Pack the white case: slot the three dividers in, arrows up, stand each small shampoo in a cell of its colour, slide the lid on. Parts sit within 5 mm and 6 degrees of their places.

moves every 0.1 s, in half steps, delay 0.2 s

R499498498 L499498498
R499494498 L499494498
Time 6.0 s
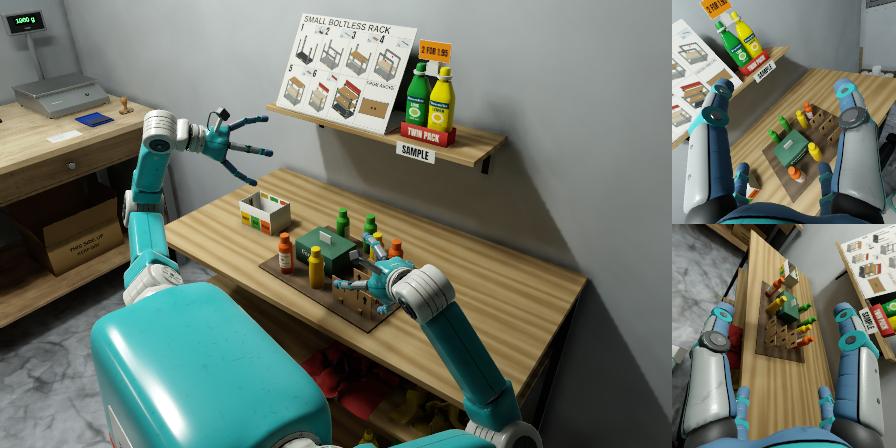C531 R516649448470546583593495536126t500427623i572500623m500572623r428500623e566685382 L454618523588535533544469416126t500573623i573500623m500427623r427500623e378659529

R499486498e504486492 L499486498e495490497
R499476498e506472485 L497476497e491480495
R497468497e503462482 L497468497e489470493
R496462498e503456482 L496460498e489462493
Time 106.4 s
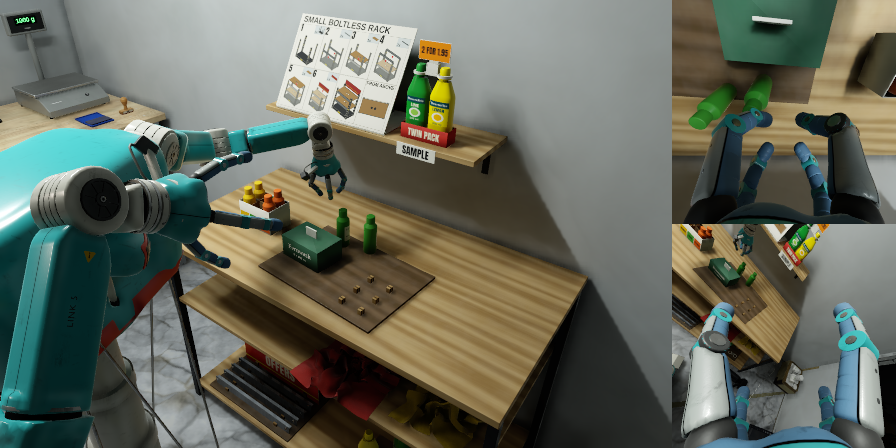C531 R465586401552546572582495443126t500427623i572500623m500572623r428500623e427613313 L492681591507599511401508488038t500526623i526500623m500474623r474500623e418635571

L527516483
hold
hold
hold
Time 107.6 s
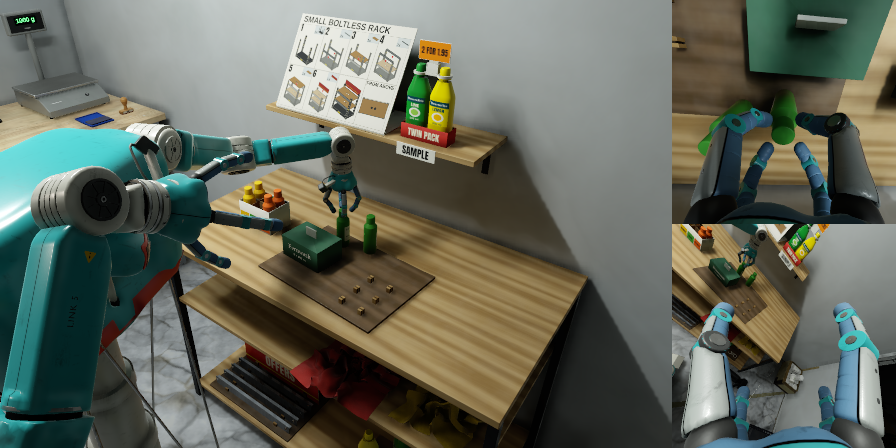C531 R465586401552546572582495443126t500427623i572500623m500572623r428500623e427613313 L500695586500600500401500488038t500526623i526500623m500474623r474500623e432640564

hold
hold
Lt500492500i495500500m500508500r505500500
Lt500490500m500510500
Lt500495500i495500500m500505500r505500500
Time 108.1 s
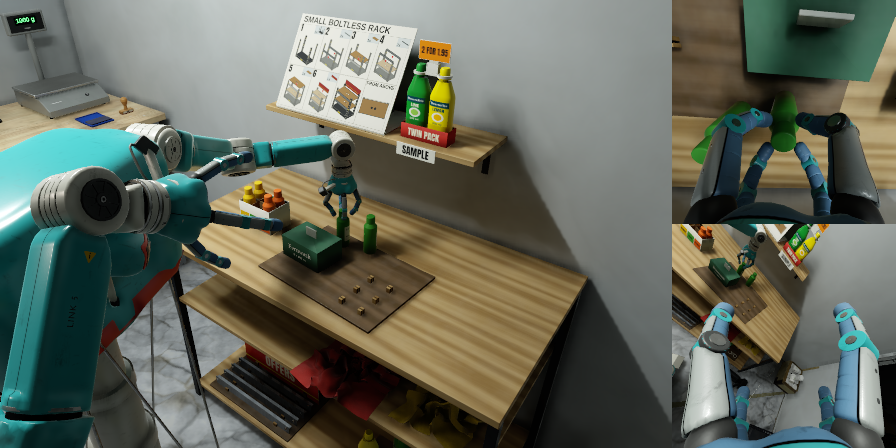C531 R465586401552546572582495443126t500427623i572500623m500572623r428500623e427613313 L501696586500600500401500488038t500526623i526500623m500474623r474500623e432640564

Lt500496500i495500500m500505500r505500500
Lt500499500i495500500m500501500r505500500
Lt500495498i493500497m500507497r507500497
Lt500485491i479500488m500522487r521500488
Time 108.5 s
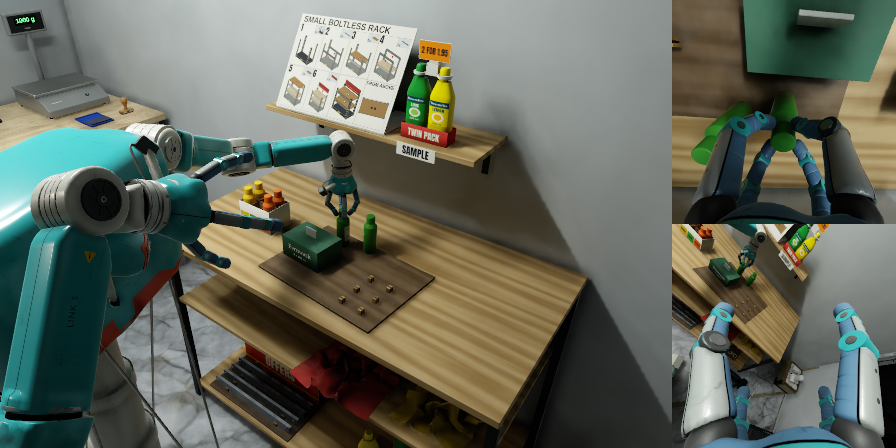C531 R465586401552546572582495443126t500427623i572500623m500572623r428500623e427613313 L501696586500600500401500488024t500518623i520500623m500481623r480500623e432640564

Lt500479487i473500481m500530480r527500481
L496486501t500482489i476500485m500526483r523500485
L494464502t500486492i480500489m500522487r519500489
L479442509t500485492i480500489m500523487r520500489
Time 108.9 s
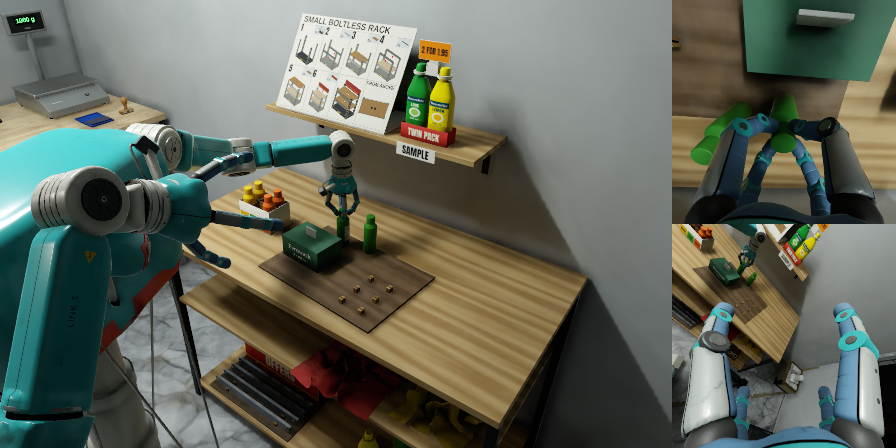C531 R465586401552546572582495443126t500427623i572500623m500572623r428500623e427613313 L500695586500600500401500488019t500516622i517500621m500484622r484500621e431640565

L454430519t500484491i479500487m500524486r521500488
L433430529t500482489i475500484m500527483r524500485
L422438535t500480488i472500482m500530480r527500482
L417446537t500478486i470500479m500532477r529500479
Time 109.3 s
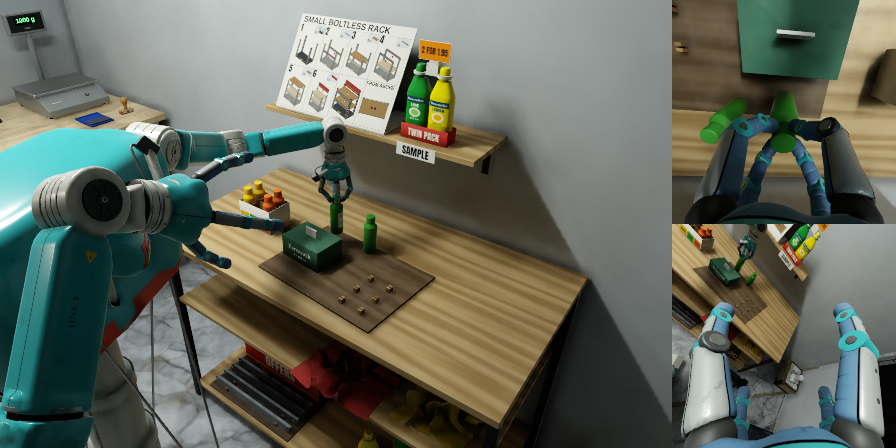C531 R465586401552546572582495443126t500427623i572500623m500572623r428500623e427613313 L492682590500600500401500488019t500516622i517500621m500484622r484500621e422634570

L412450538
L411454539r529500480e421464520
L411458539i471500480m500531478r528500480e423462516
L412460541e426462511
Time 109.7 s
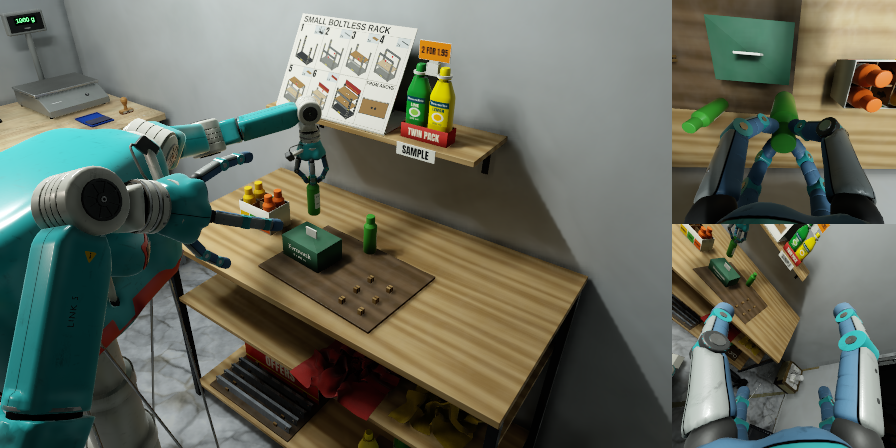C531 R465586401552546572582495443126t500427623i572500623m500572623r428500623e427613313 L473671598501600500401501488018t500516622i517500621m500484622r484500621e405628575

L409462540e425462506
L409464540e429468501
L408466542
L409472543
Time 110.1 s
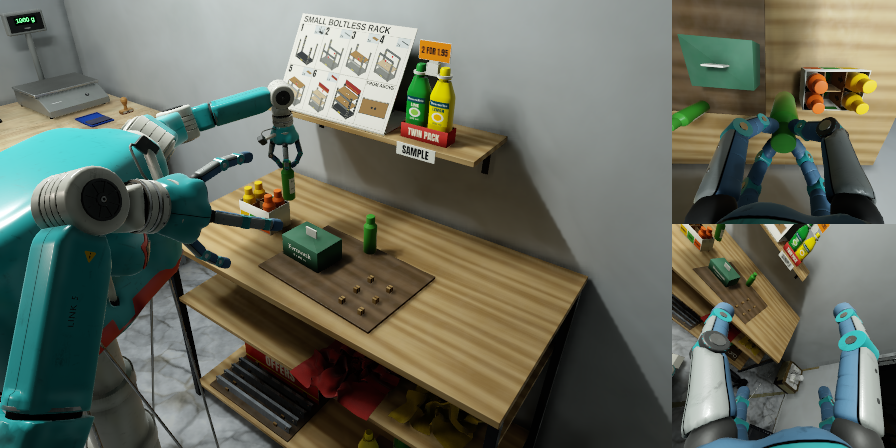C531 R465586401552546572582495443126t500427623i572500623m500572623r428500623e427613313 L454663607501600500401501488018t500516622i517500621m500484622r484500621e389621577

L410482542
L424498533501500502500
L449516523r528500481e476518489
L474520513
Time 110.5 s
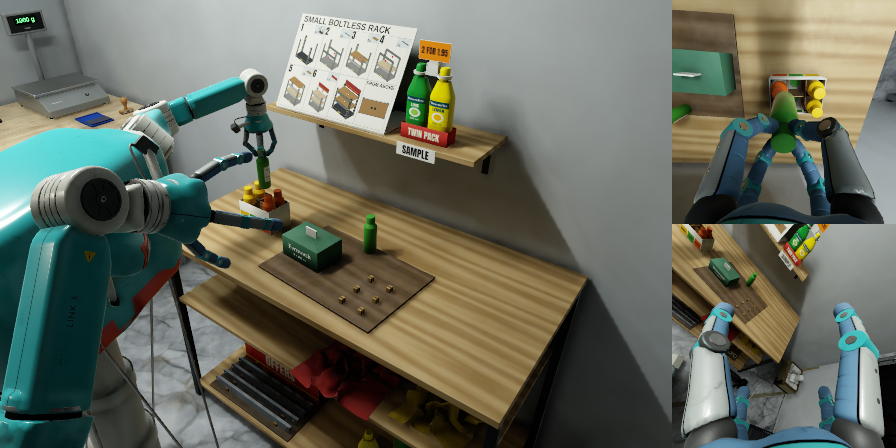C531 R465586401552546572582495443126t500427623i572500623m500572623r428500623e427613313 L435659615500600500401500488018t500516622i517500621m500484622r484500621e377619574

hold
L497500500
L499498498
hold
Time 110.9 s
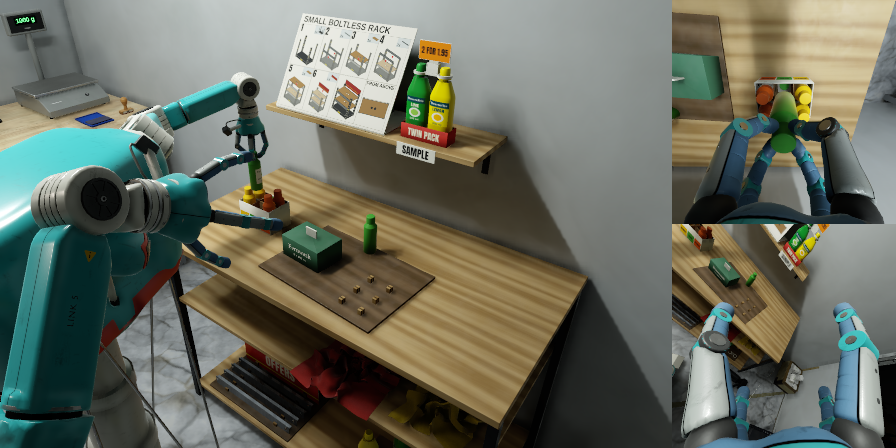C531 R465586401552546572582495443126t500427623i572500623m500572623r428500623e427613313 L432662617500600500401500488018t500516622i517500621m500484622r484500621e376622573

L500508500
L499526498
L497542500
L497552500
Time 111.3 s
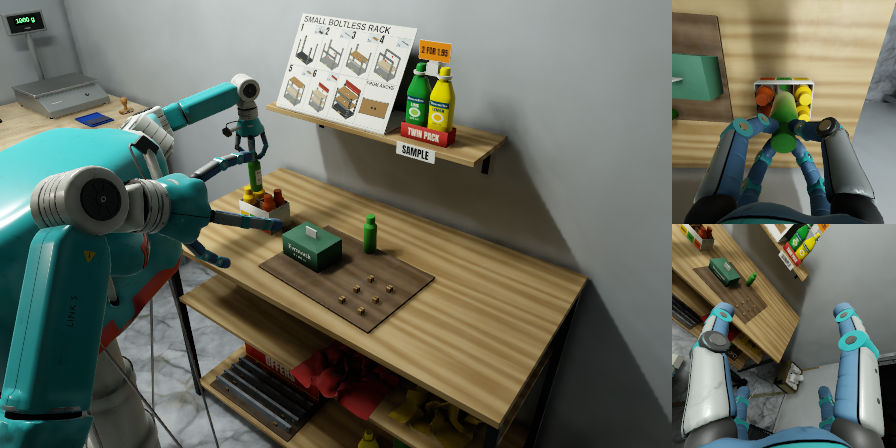C531 R465586401552546572582495443126t500427623i572500623m500572623r428500623e427613313 L432664617500600500401500488018t500516622i517500621m500484622r484500621e376622573

L500548500
L500532500
L500522500
L499518498
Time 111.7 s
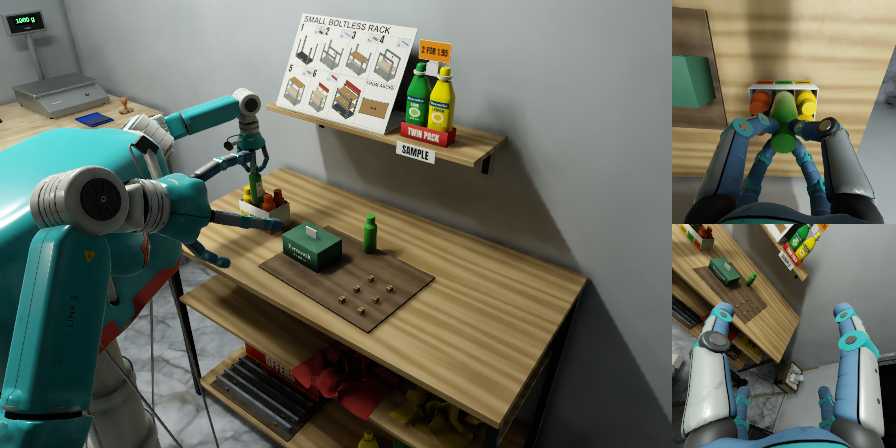C531 R465586401552546572582495443126t500427623i572500623m500572623r428500623e427613313 L431676617500600500401500488018t500516622i517500621m500484622r484500621e376628572

L500518500
L500518500
L500528500i472500481r527500482
L500544500499500498500
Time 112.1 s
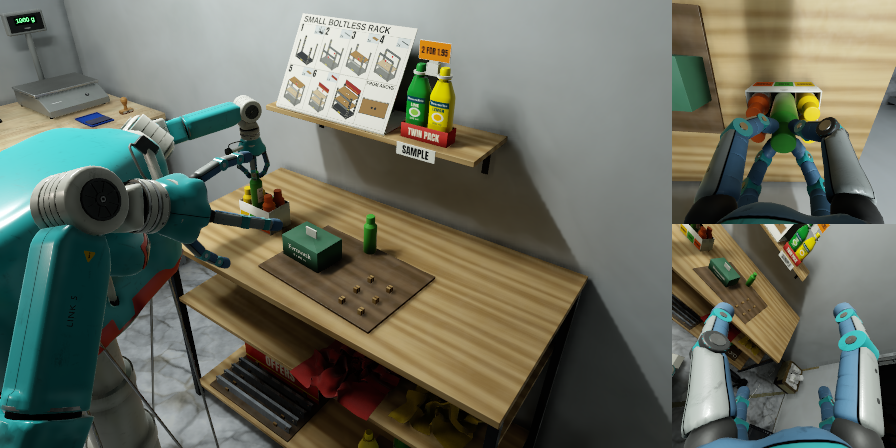C531 R465586401552546572582495443126t500427623i572500623m500572623r428500623e427613313 L431680617500600500401500488018t500516622i517500621m500484622r484500621e376630571

L500554500
L498556501
L498546501
L500530500
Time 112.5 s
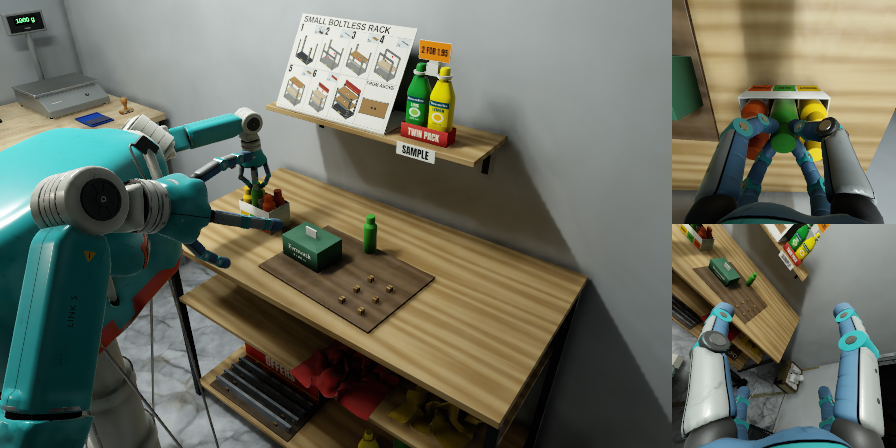C531 R465586401552546572582495443126t500427623i572500623m500572623r428500623e427613313 L431692617500600499401500488018t500516622i517500621m500484622r484500621e377635569

L499514498
L499504498
hold
hold
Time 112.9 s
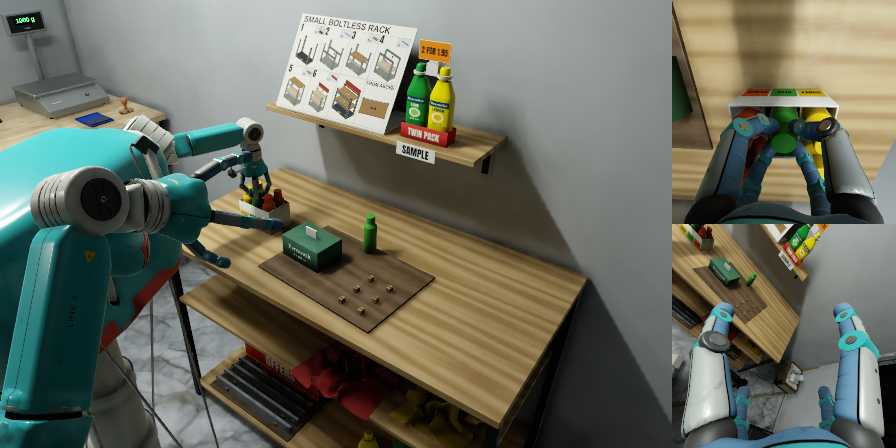C531 R465586401552546572582495443126t500427623i572500623m500572623r428500623e427613313 L431697617501600499401501488018t500516622i517500621m500484622r484500621e378637569

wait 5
Lt500488494i484500492m500517491r515500493
L500496500t500499500i499500500m500501500r501500500
Lt500502500i501500500m500499500r499500500
L500492500t500503500i502500500m500498500r498500500
L499476498t500503499i503500499m500497499r497500499
L499456498t500506500i506500500m500494500r494500500
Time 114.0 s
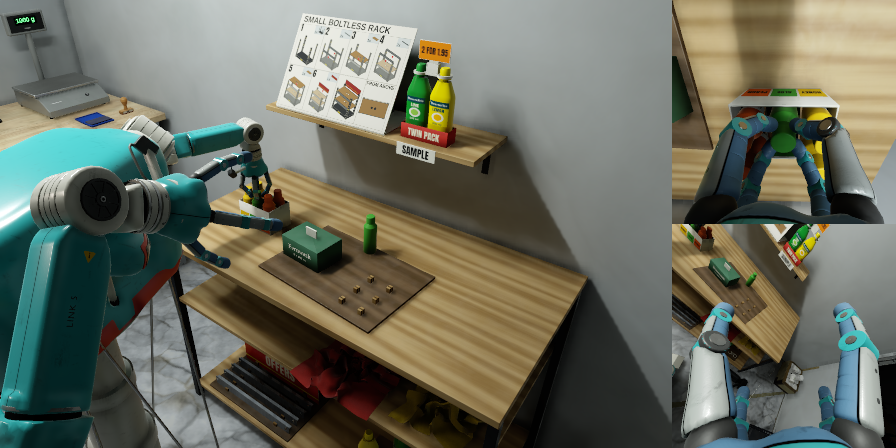C531 R465586401552546572582495443126t500427623i572500623m500572623r428500623e427613313 L431696617500600499401500488024t500518622i519500622m500481623r482500622e378637569

L503440497t500506500m500494500r493500500
L512436493502500499500t500505501i505500501m500495501r495500501
L539440481506500495500t500503501i503500501m500497501r497500501
L566448470511500491500r498500501
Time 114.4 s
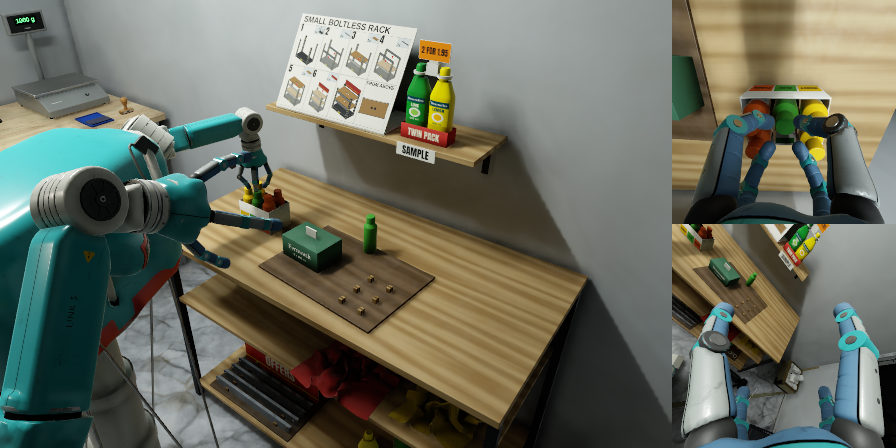C531 R465586401552546572582495443126t500427623i572500623m500572623r428500623e427613313 L432686616501600500401501488034t500524622i524500622m500476622r477500622e377634570

L570464466518500488500
L560480469523500484500m500499500
L548490474525500480500
L545494476528500477500
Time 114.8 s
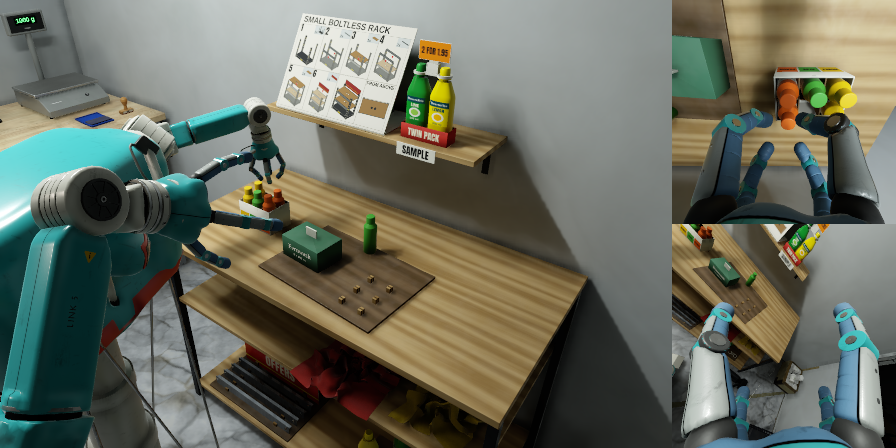C531 R465586401552546572582495443126t500427623i572500623m500572623r428500623e427613313 L447677610510599513401511489038t500526623i525500623m500474623r474500623e378633570

L547494475528498477500
L550496472528500477500
L560496469528500477500
L570498466525500480500
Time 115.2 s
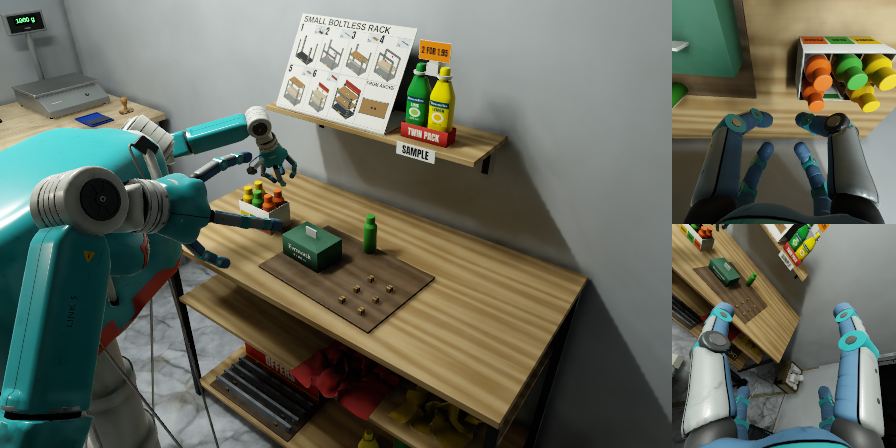C531 R465586401552546572582495443126t500427623i572500623m500572623r428500623e427613313 L458676605526591533405529493038t500526623i525500623m500474623r474500623e376639567

L582500462516500487500
L591500460505500496500
L595502459491500508500
L592502461480500516500
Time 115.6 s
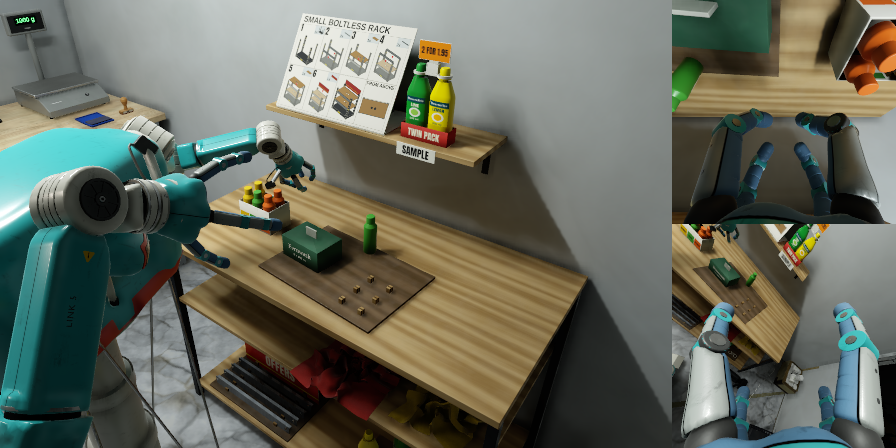C531 R465586401552546572582495443126t500427623i572500623m500572623r428500623e427613313 L476676597534583544408539498038t500526623i525500623m500474623r474500623e387644567

L582502464475500520500
L573502469472500520500
L565502473471500521500
L562502475469502522500
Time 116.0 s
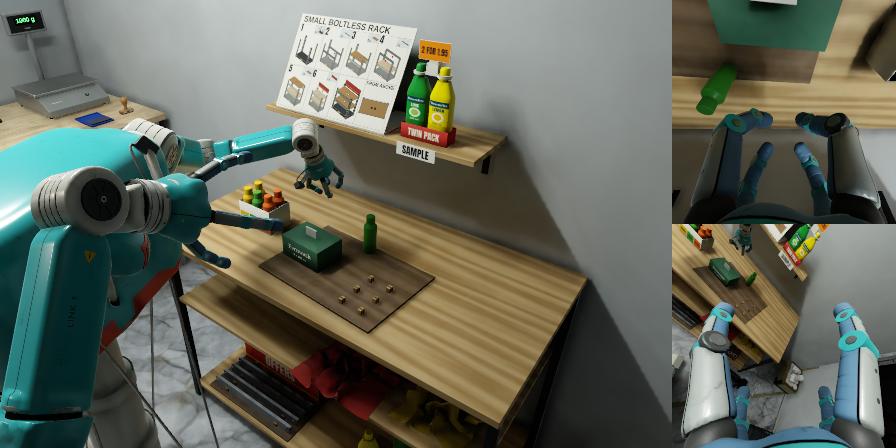C531 R465586401552546572582495443126t500427623i572500623m500572623r428500623e427613313 L494678588522593529404525492038t500526623i525500623m500474623r474500623e412642569

L559502478471502521500
L559504478472500520500
L567508471477500516500
L574514468483500511500
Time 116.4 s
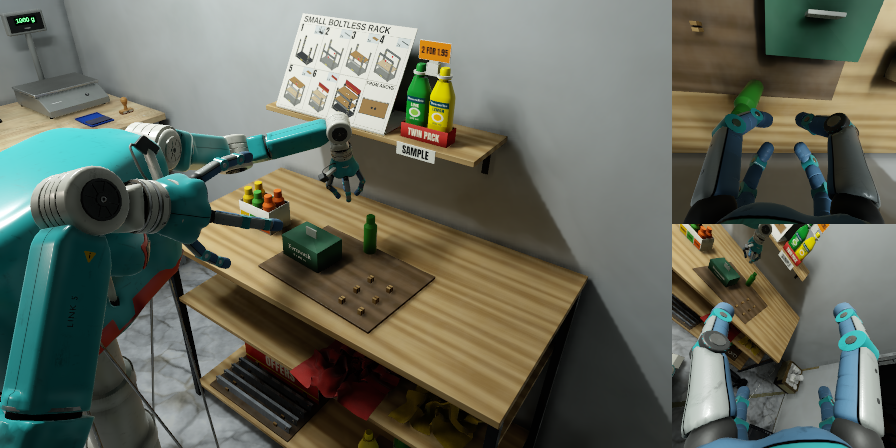C531 R465586401552546572582495443126t500427623i572500623m500572623r428500623e427613313 L507679583506600508401507488038t500526623i525500623m500474623r474500623e434637564

L563520472492500506500
L542522482
L519514492
hold
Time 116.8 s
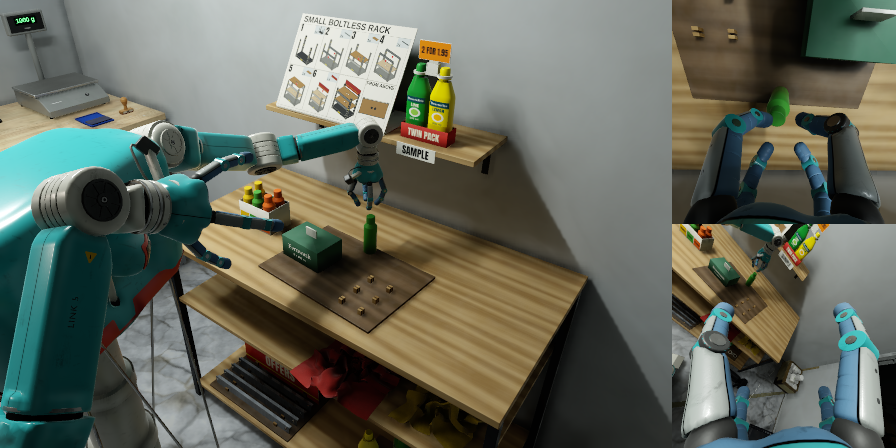C531 R465586401552546572582495443126t500427623i572500623m500572623r428500623e427613313 L520684577499600500401499488038t500526623i525500623m500474623r474500623e452634555

hold
hold
L498512501
L498526501
L498538501
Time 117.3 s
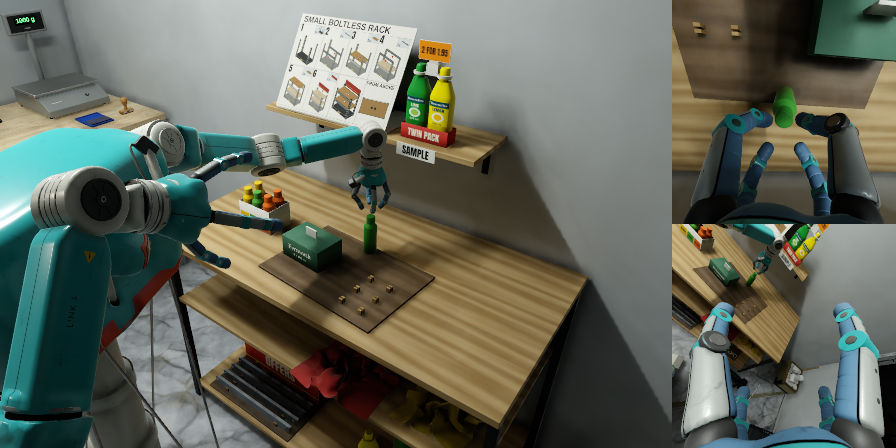C531 R465586401552546572582495443126t500427623i572500623m500572623r428500623e427613313 L521685576500600500401500488038t500526623i525500623m500474623r474500623e452634554

L500540500
L500534497
L499524498
L498512501
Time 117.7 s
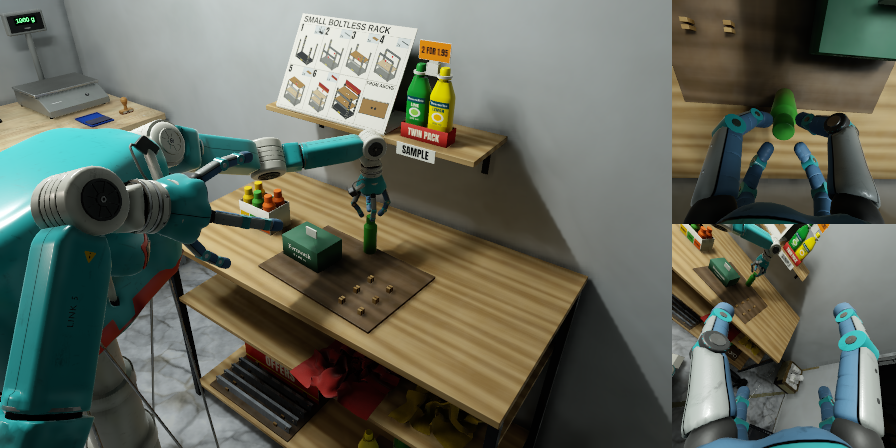C531 R465586401552546572582495443126t500427623i572500623m500572623r428500623e427613313 L521693576500600500401500488038t500526623i525500623m500474623r474500623e453636552

L498502501
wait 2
Lt500495500i496500500m500505500r508500500
Lr510500500
Lt500495500i495500500m500505500r505500500
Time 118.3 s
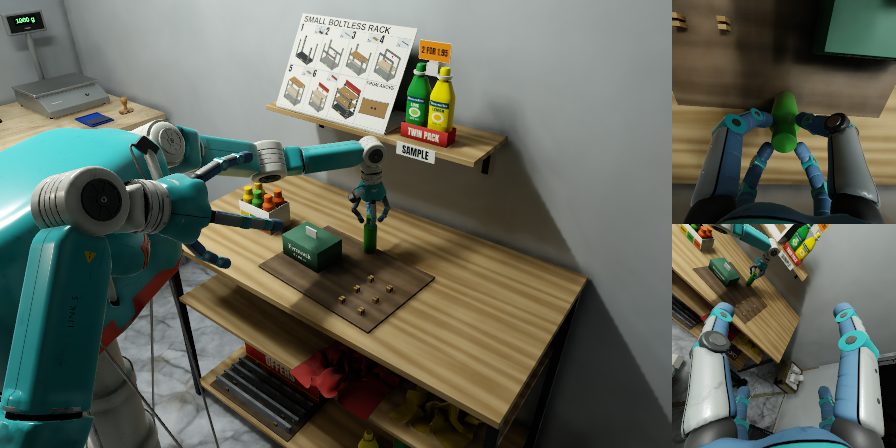C531 R465586401552546572582495443126t500427623i572500623m500572623r428500623e427613313 L521696576500600500401500488038t500526623i525500623m500474623r474500623e453637551

Lt500495500i495500500m500505500r505500500
Lt500495500i495500500m500505500
Li495500500m500505500
Lt500494497i491500496m500510496r510500496
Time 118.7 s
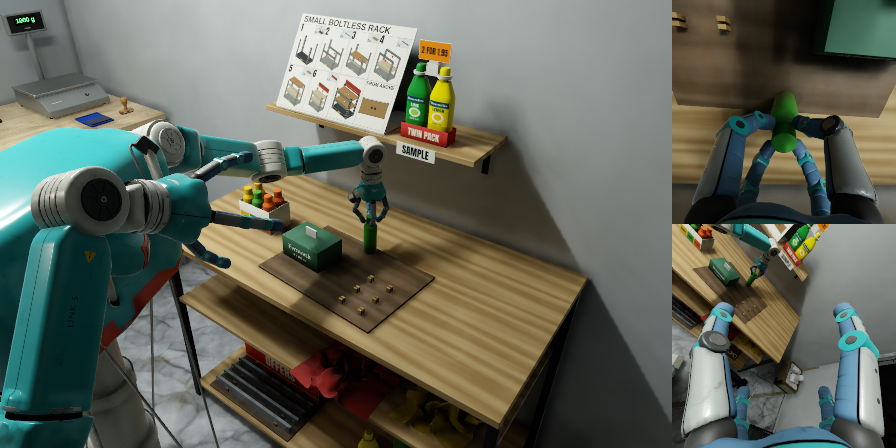C531 R465586401552546572582495443126t500427623i572500623m500572623r428500623e427613313 L521696576500600500401500488026t500519623i520500623m500480623r481500623e453637551

Lt500488493i482500490m500518490r519500489
L494488502t500487492i481500489m500519489r520500488
L485468507t500489494i484500491m500516491r518500490
L465452521t500488494i483500491m500517491r518500490
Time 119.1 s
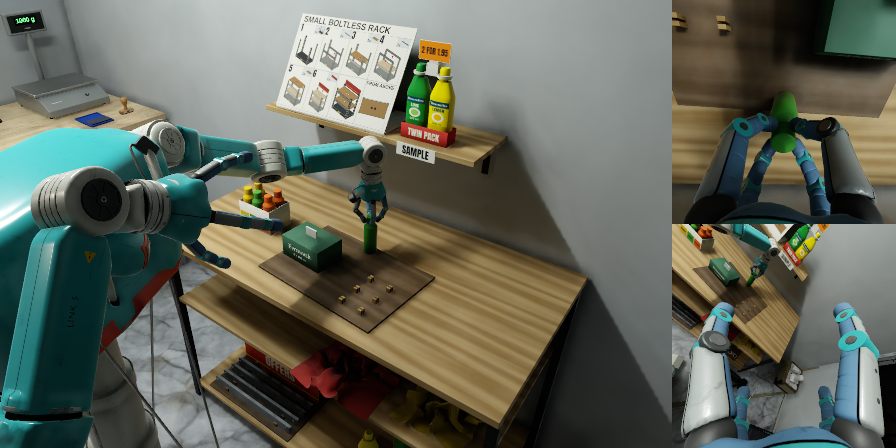C531 R465586401552546572582495443126t500427623i572500623m500572623r428500623e427613313 L521696576500600500401500488020t500517622i517500622m500483623r484500623e453637552

L437448536t500486493i480500489m500520489r521500488
L418450548t500484491i476500486m500523486r524500485
L411452552t500482489i474500483m500526483r527500482
L411454552
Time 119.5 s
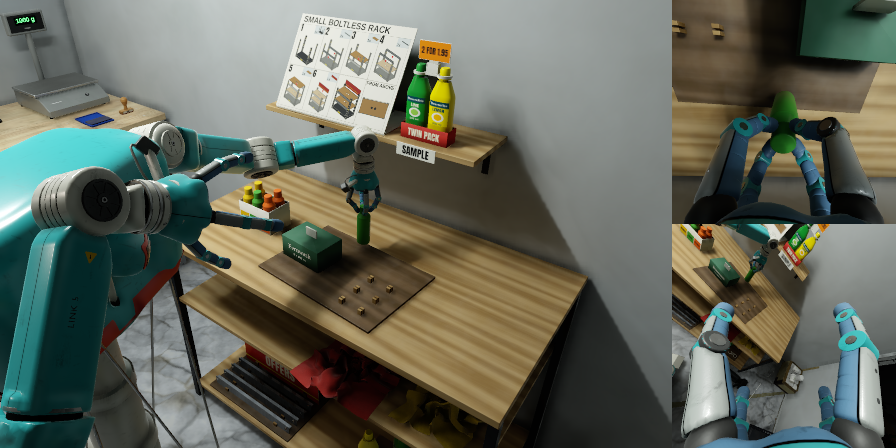C531 R465586401552546572582496443126t500427623i572500623m500572623r428500623e427613313 L514688581500600500401500488020t500517622i517500622m500483622r484500622e445637558

L412456551
L412458551t500482489i473500482m500527482r528500481
L409458553t500481489i472500482
L412458553t500481488i472500481m500528481r529500480e423466529
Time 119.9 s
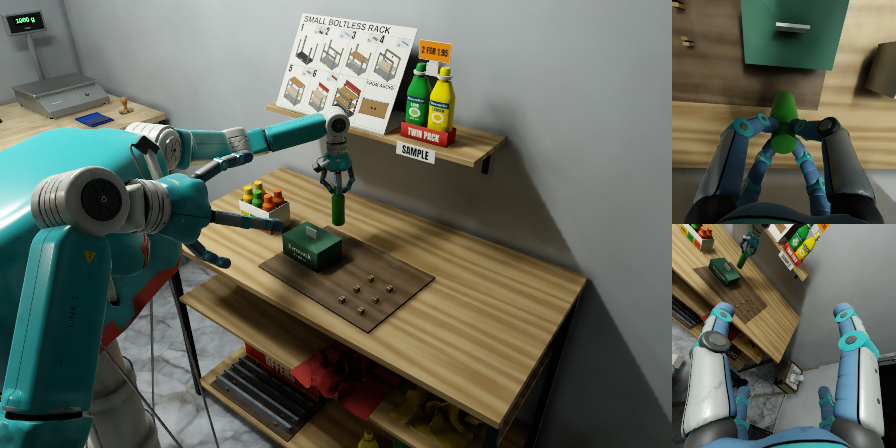C531 R465586401552546572582495443126t500427623i572500623m500572623r428500623e427613313 L492678593500600500401500488019t500516622i517500622m500483622r484500622e423633570

L412460553e425462525
L411460552e427456521
L411462552e429462514
L411462552e438470509
